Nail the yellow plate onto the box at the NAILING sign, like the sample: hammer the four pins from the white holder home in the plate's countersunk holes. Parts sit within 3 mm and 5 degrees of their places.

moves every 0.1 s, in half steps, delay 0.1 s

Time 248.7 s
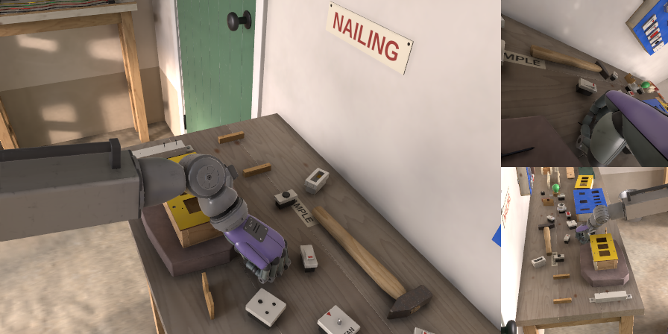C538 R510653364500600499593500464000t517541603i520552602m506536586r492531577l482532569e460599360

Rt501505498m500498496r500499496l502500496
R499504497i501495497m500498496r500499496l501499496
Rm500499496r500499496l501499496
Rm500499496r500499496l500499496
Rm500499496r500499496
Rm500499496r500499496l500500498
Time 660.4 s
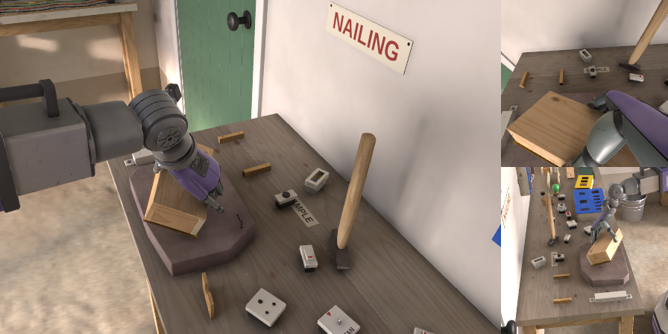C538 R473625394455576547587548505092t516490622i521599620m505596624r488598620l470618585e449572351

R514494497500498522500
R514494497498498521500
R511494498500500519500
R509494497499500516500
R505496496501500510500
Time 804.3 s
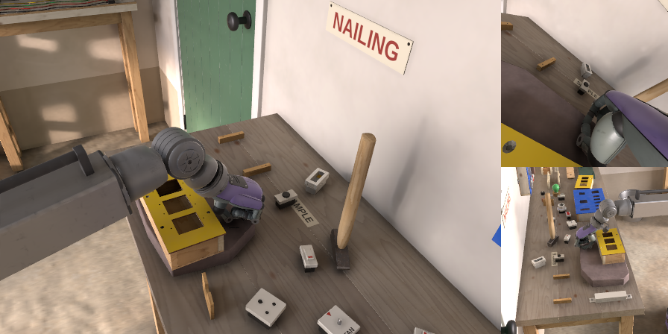C538 R499644387500600500593500537000t518543602i520553602m507533576r492529570l483531562e454596358

R498486499m500500499r500500497l501500500
R498490499l501500499
R499494497m500500498
Rt500503498r499500497l501500499
Rt501504497i501497498m500499497r499500497l501500499
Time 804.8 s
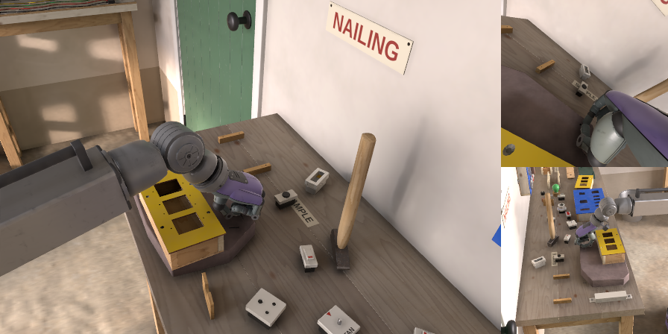C538 R499641387500600500593500537000t517542603i520553602m507533575r492529568l483531561e454594358

Rt501505497i501496498m500499497r500500496l501500498
Ri501496497m500499497
Rt501505497m500500498r500500497l500500499
Rm500500498l500500499
R499494497t501504498i500497499m500500501r499500500l500500501
R499488497t500499500i499502501m500501508r499501505l500500506
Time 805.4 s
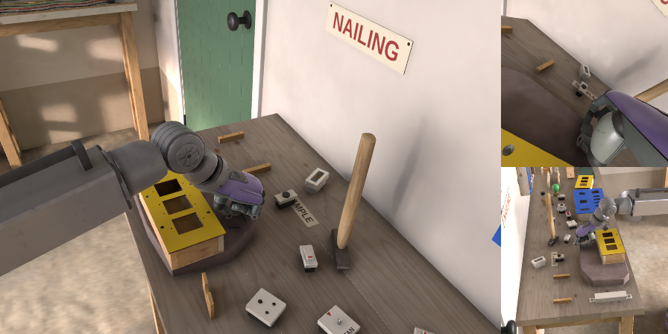C538 R499641387500600500593500537000t517543603i521553601m507533571r492529565l483531557e454594358

R499488497t500494502i499506502m500502509r499501507l500501511
Rt500493503i499507502m500502512l500501508
R498496499t500495500i499505501m499503509r500500506
Rr500500505l500501502
Rt500500499i499500500m500502503r500501503l501501502
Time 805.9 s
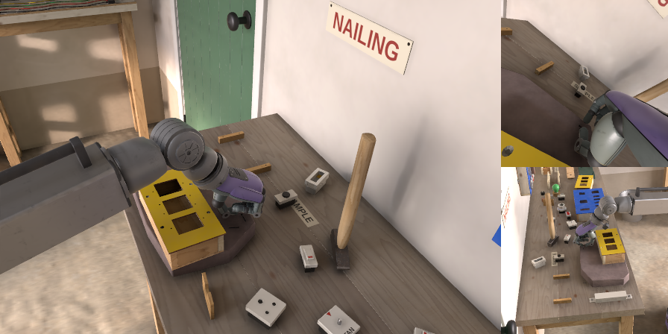C538 R499640387500600500593500537000t517536604i519560604m506535585r492530574l482531566e454593358

Rr500502503l500501504
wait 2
R502502497
R504506498502498501500
R507510497502496501500
R506510499500496500500
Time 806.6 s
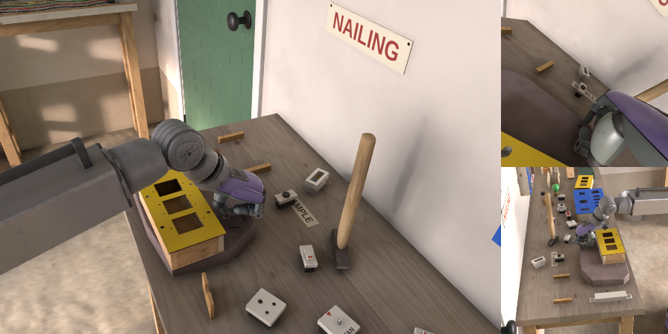C538 R499641387500600500593500537000t517536604i519560604m507536587r492532578l482532570e455594358

R502506497
R499500497
hold
hold
R499500497
R499504497
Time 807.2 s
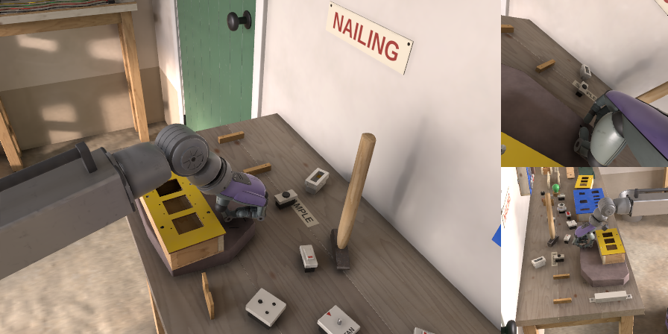C538 R500642387500600500592500539000t517537604i519560604m507536587r492532578l482532570e456595358

R499504497
R498504499
R498504499
R498504499
hold
R499504497
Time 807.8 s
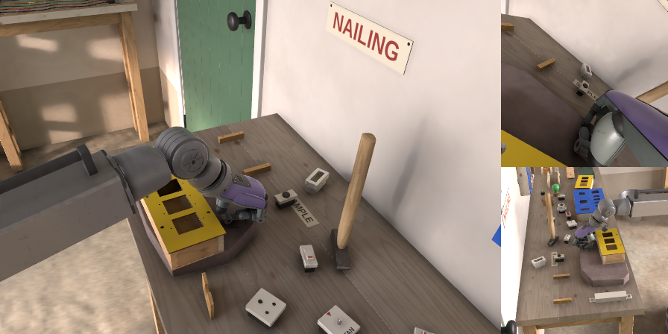C538 R500643387500600500592500539000t517537604i519559603m507536587r492532578l482532570e456596358

Ri500500501
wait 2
Rt500503500i500498500
Rt500505500i500496500
R498504499
Ri500496500
Ri500496500
hold
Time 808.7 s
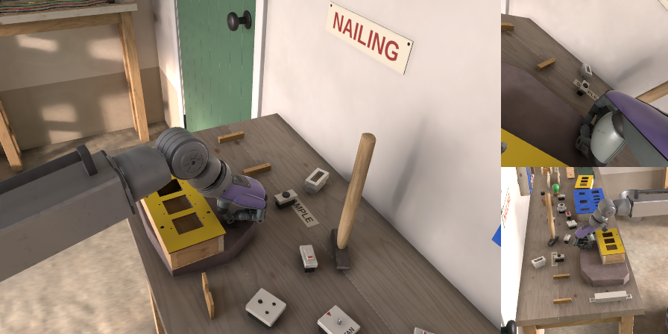C538 R500644387500600500592500539000t517541603i519555603m507536587r492532578l482532570e456596358

Rt500501501i500498500
Rt500502501
hold
hold
Rt500498500
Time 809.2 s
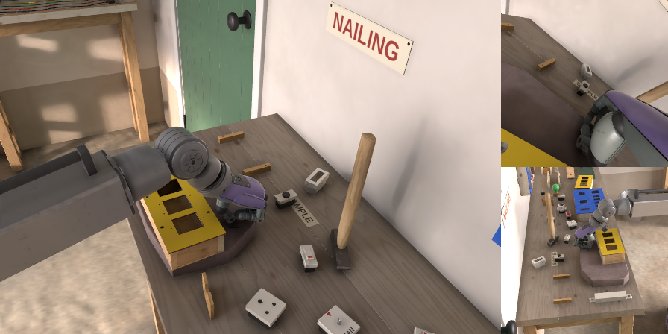C538 R500643387500600500592500539000t517542604i520554603m507536587r492532578l482532570e455596358

Rt501500499i501497498m500499498r500499498l501500499
Rt501502498i501495497m500498496r500499496l502499496
Rm500498496
Rt501503499m500498496r500499496l502499496
Rm500498496r500499496l501499496
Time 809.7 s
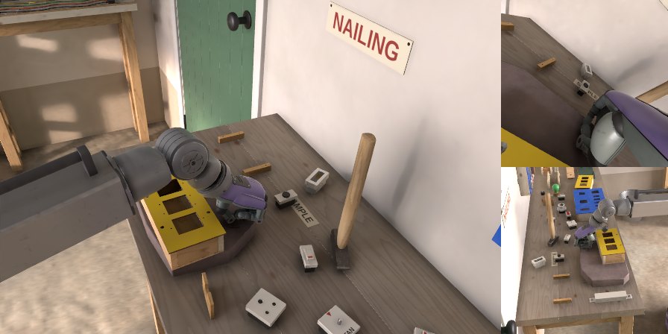C538 R500644387500600500592500539000t517542602i520552602m507535583r492531575l483531567e456596358

R501502498m500498496r500499496l501499496
Rm500499496r500499496
Rm500499496r500499496l500500498
R499504497r500499496l500501499
Rm500500497r500500496l500501499
hold
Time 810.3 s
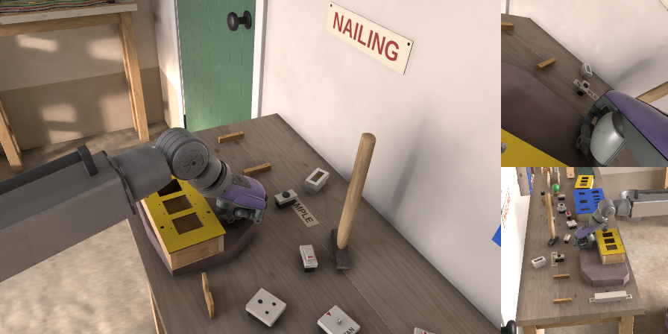C538 R500644387500600500592500539000t517541602i520552602m507532577r492529570l483530561e456596358

Rr500500497
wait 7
R498504499500508500500
R498504499500518500500
R497502501500528500500
R496502502500534500500
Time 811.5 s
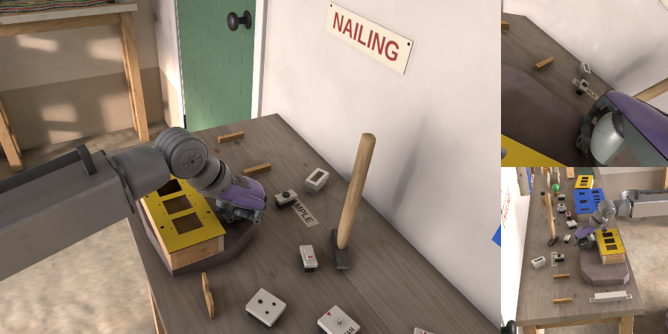C538 R500644387500600500594500534000t517542602i520552602m507533575r492529568l483531560e455596359

R495502504500538500500
R495502504500540500500
R495502504500540500500
R493502503500540500500
R493502503498540499500
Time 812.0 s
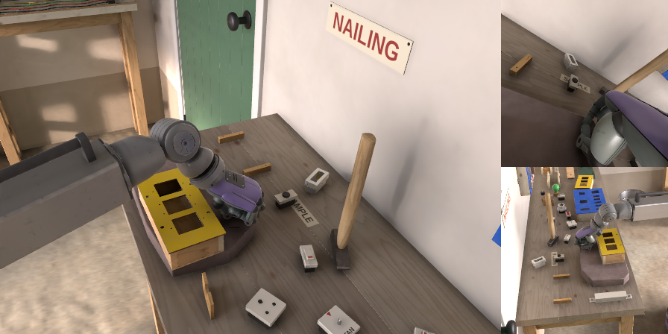C538 R499644387500600501600500503000t517542602i520552602m507533575r492529568l483531560e452596367

R494502501498540499500
R495502504500540500500
R495502504500540500500
R495502504500540500500
R495502504500540500500
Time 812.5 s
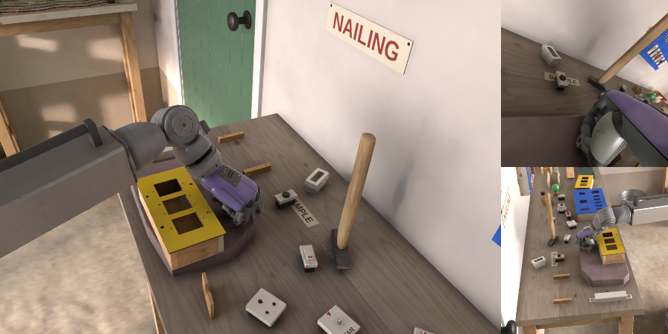C538 R498644388500600501595500470000t517542602i520552602m507533575r492529568l483531560e452596376

R495502504499540502500
R493502503499540502500
R496502502499540502500
R496502502500540500500
R495502504500540500500
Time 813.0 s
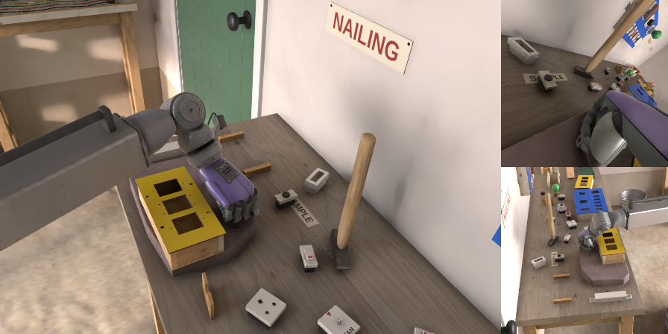C538 R497644389500600501580500440000t518542602i520552602m507533575r492529568l483531560e455596385

R495502504498540499500
R495502504499540502500
R495502504499540502500
R496502502500534500500
R497502501500526500500
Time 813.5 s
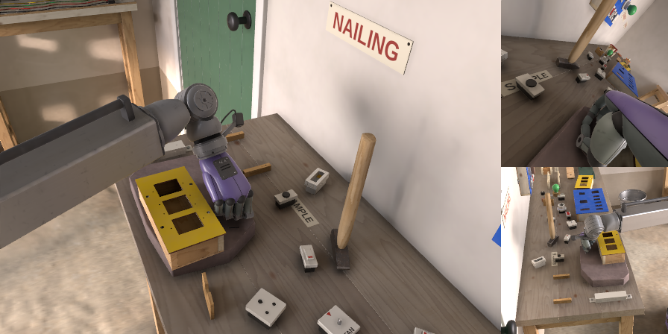C538 R496644390500600500555500417000t518542602i520552602m507533575r492529568l483531560e460596393

hold
R498502499
hold
hold
R498500499t500501500i500499499r500500499
R498498499t499500500i500500501r500500501l499500500
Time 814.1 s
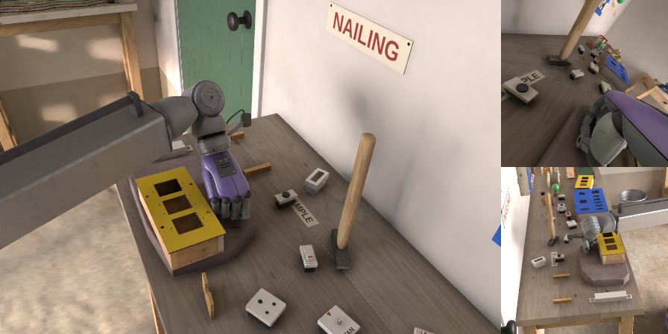C538 R496644390500600500546500411000t518542602i520552602m507533575r492529568l483531560e462596395

R498496499t500499500i500501500r499500500l499500500
Rr500500499l501500500
R499496497t500498500i500502500r500500499l501500500
R499496497t500495501i499506502m500501503r500501503l500500502
R499494497t500494501i499507502m500502505r499501507l500499505
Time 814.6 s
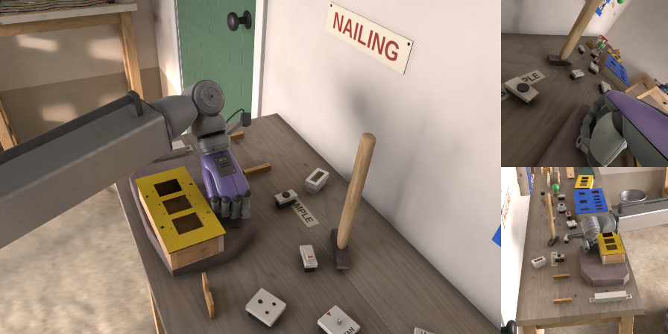C538 R496644391500600500546500411000t517541602i520553602m507533575r492529568l483531560e462596396

Rt500495501m500502506l500500506
Rt500498501m499502505r500501506l501500505
R499496497r500501503l500501504
R499494497m500501503r500501503
Rm500501503l500501503
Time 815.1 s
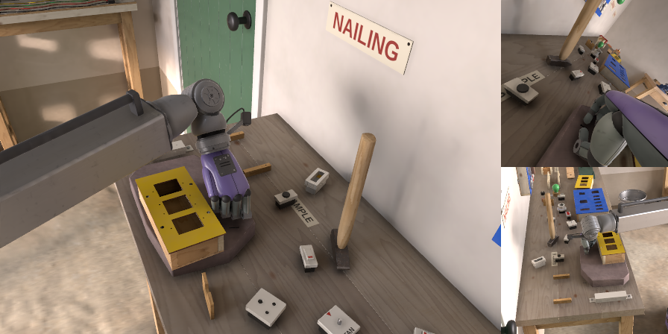C538 R496643391500600500546500411000t517535604i519560604m506535582r492531576l483531566e462595396

Rl500502503
Rm500501502l500501503
Rm500500502
Rm500500502
hold
R501490498500496500500
R503476499500490500500
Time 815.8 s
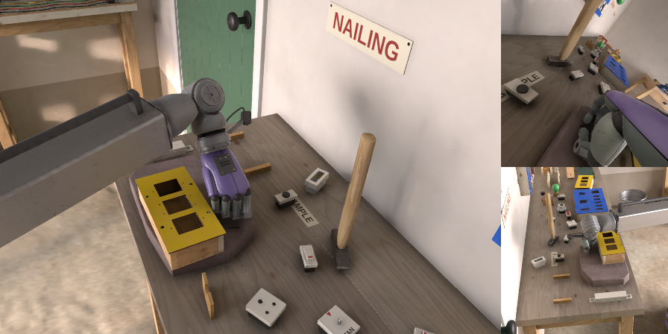C538 R496643391500600500546500411000t517535604i519560604m506536586r491531579l482532570e462595396

R504460501500478500500
R507444500500468500500
R507446500500460500500
R506460499500458500500
R504476498501458498500
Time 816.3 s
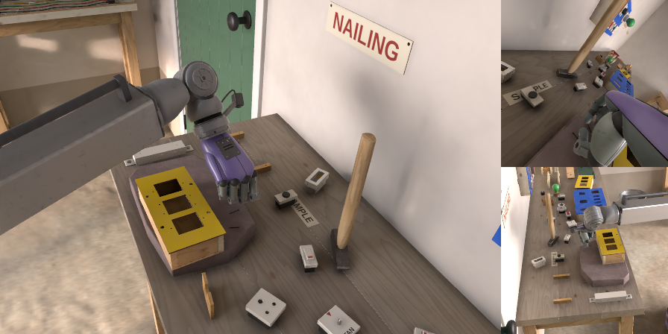C538 R498633391500600500566500425000t517535604i519560604m506536586r491531579l482532570e460587393

R505486496501460498500
R503490495501460498500
R503490495500458500500
R502490497500458500500
R502490497501460498500
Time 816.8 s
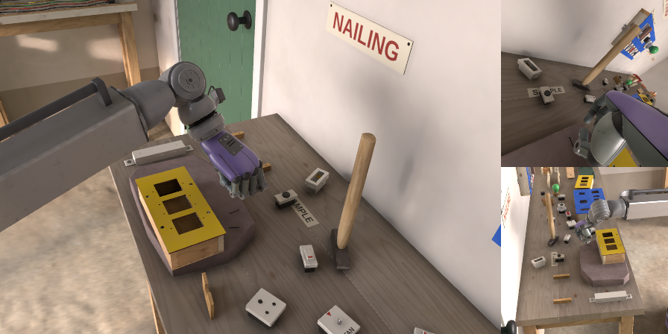C538 R499630391500600499588500453000t517535604i519560604m506536586r491531579l482532570e455584385

R503492495503460499500
R503492495503458499500
R505492496500458500500
R502490497500458500500
R503490495500460500500
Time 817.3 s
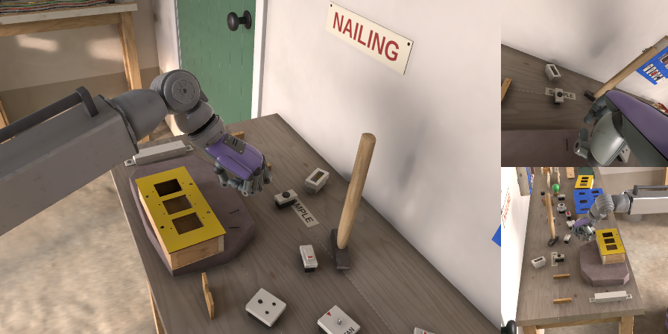C538 R500628391500600499599500487000t517535604i519560604m506536586r491531579l482532570e453583375

R503490495503460499500
R503492495503460499500
R503492495503460499500
R503494492500460500500
R501496491500458500500
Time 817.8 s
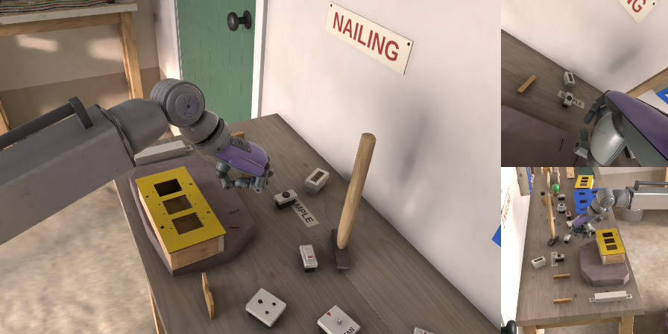C538 R501627390500600500598500521000t517535604i519560604m506536586r491531579l482532570e455582366

R499500487500458500500
R497502486502458501500
R497504486502460501500
R497504486501460498500
R497506486501458498500
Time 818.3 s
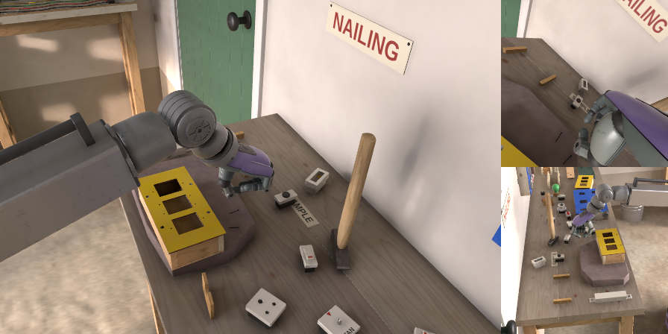C538 R501627388500600500584500554000t517535604i519560604m506536586r491531579l482532570e459582356

R498506484500458500500
R497504486501460503500
R498504484500458500500
R497504486500458500500
R497504486500458500500
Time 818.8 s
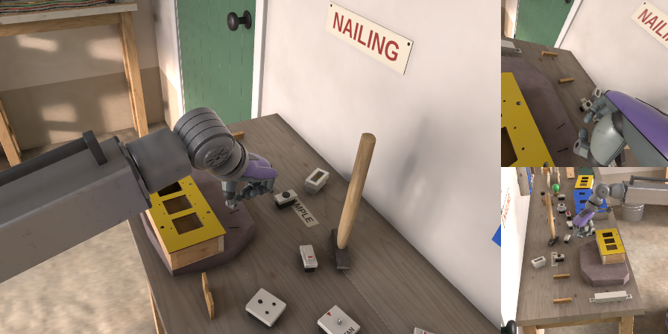C538 R500629385501600500559500581000t517535604i519560604m506536586r491531579l482532570e464584348

R497504486502460501500
R497504486502460501500
R498506484500460500500
R497506486500458500500
R494512487500458500500
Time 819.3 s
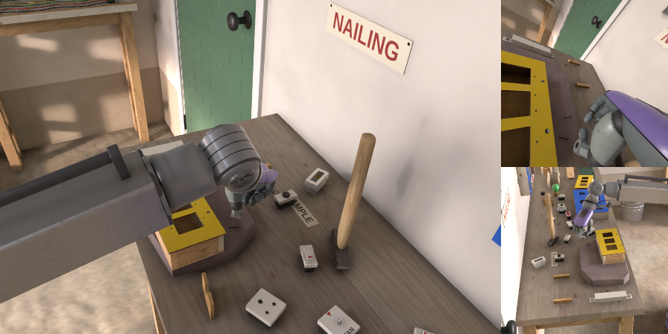C538 R500631382501600500528500596000t517535604i519560604m506536586r491531579l482532570e472585343

R491522489499458502500
R488528492499464502500
R492526495500470500500
R493516496500480500500
hold
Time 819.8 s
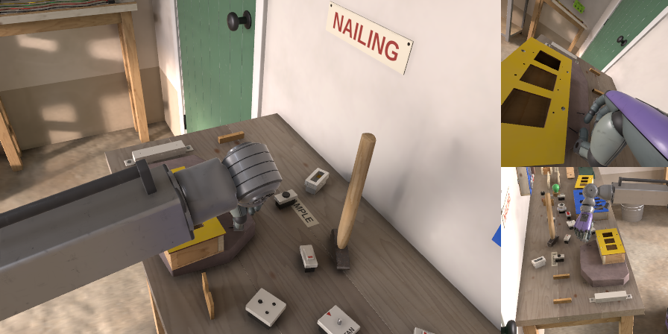C538 R498637380501600500497500600000t517535604i519560604m506536586r491531579l482532570e479590342

hold
R499498497502500501500
hold
hold
hold
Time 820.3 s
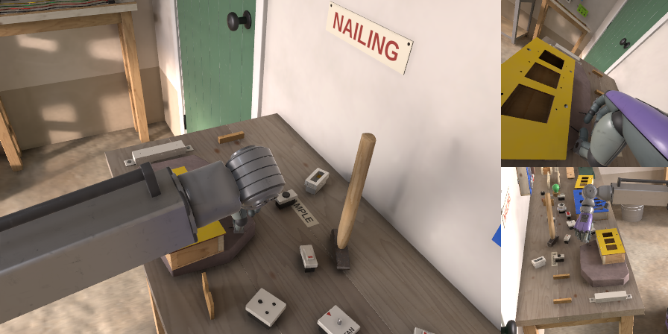C538 R498637380500600500494500600000t517535604i519560604m506536586r491531579l482532570e481591341

hold
R498502499
R499508497
R499514497
R499516497500498500500
R498516499
R499512497
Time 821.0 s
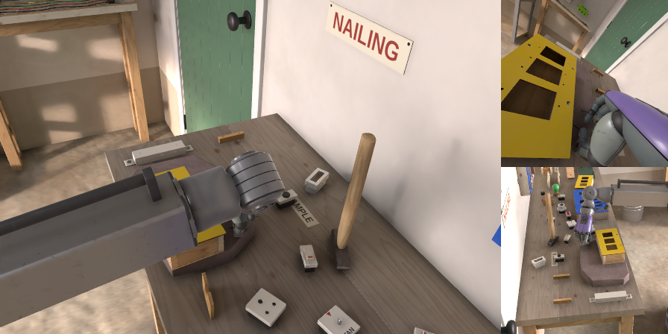C538 R498640380500600500494500600000t517535604i519560604m506536586r491531579l482532570e481593341

R499506497
hold
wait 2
R500496500
hold
hold
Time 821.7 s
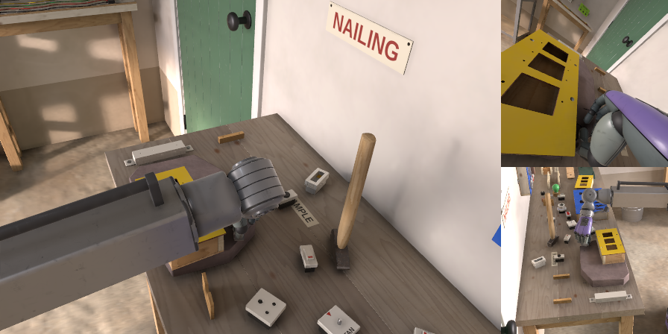C538 R498642380500600500494500600000t517535604i519560604m506536586r491531579l482532570e481595341

R498498499
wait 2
R499500497
R499504497
R498506499
R498504499
R498502499
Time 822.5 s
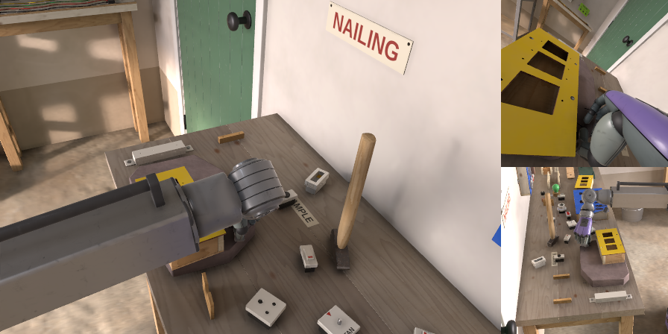C538 R498643380500600500494500600000t517535604i519560604m506536586r491531579l482532570e481596342

hold
Ri499501501
hold
hold
hold
R499502497
hold
hold
R499504497
Ri499502502
Rt501500501
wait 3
Rt500501500i500500501
R499502497t501504498i501496499m500500499r500499498l500500499
Rt501508495i502493496m500498496r500499496l501499497
R499504497t501510495i502490495l502499496
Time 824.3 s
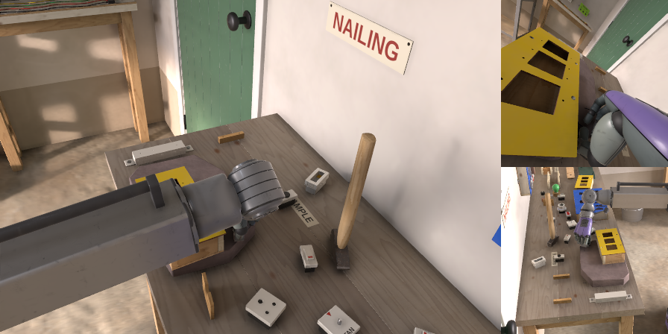C538 R498643380500600500494499600000t518538603i519558603m506536586r491531578l482532570e481596342

Rm500498496r500499496l502499496
Rt499496503i498504503m500502503r500501502l500501502
Rl499502504
Ri499504503m500502504
Rt500497502i499504502
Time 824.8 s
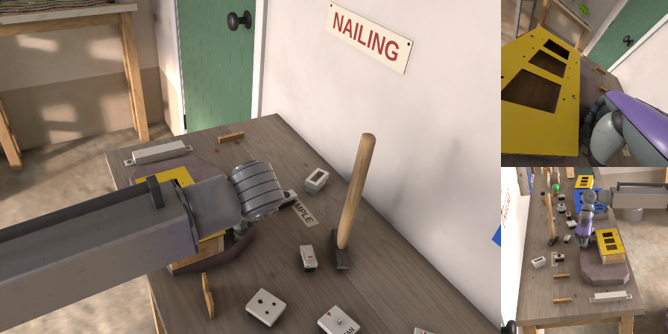C538 R498644380500600500494500600000t517540602i520555602m506536586r491531578l482532569e481596342

Rt500497502i499504502l500500502
Ri499502502l500500501
Rt500502502i500497501
Rt500503501i500497500
Ri500497500
R498504499t500503500
Rt500502501
hold
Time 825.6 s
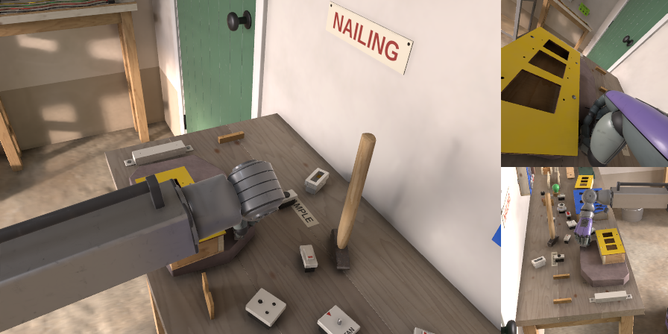C538 R498644380500600500494500600000t517541603i520554603m506536586r491532578l482532570e481596341

R500504500t500502501
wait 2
Rt500498500
Rt501500499i501497498m500499499r500499498l501500499
Rt501503498i501495497m500498496r500499496l501499496
Rt501505497i501494496m500498496l502499496
Rm500498496r500499496l502499496
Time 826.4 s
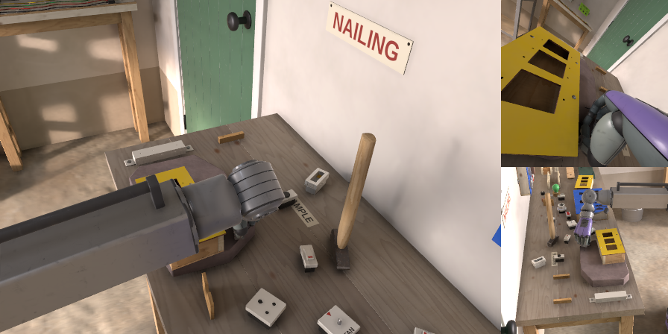C538 R498644380500600500494500600000t518541602i520553602m506535585r492531577l482532569e481596342

Rt501504499m500498496r500499496l502500496
Rt500502500i500498499m500498496r500499496l501499496
R498504499m500499496r500499496l500500497
Rm500500497r500499496
hold
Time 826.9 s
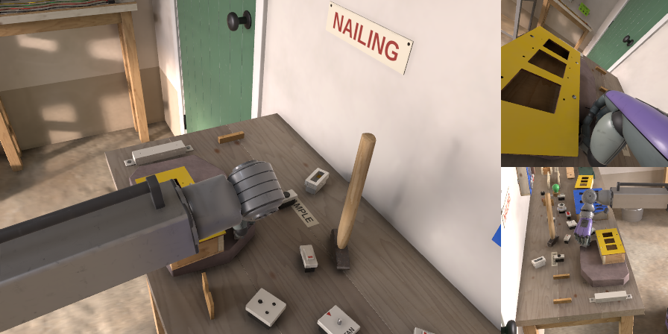C538 R498644380500600500494500600000t518542602i520552602m507533579r492530572l484531562e481596342

Rr500500497l500500501
hold
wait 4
R499496497
R499494497
R498488499
